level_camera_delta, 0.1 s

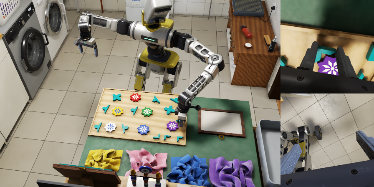R -393 1218 1565, 0 100 0, -91 0 42, 110. L 204 1376 1068, -1 100 0, -23 0 -97, 36. Base. Camera 1413, -2 72 69, 100 3 0

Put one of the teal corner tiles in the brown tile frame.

R500500500 L510482502500500500479 B500500500
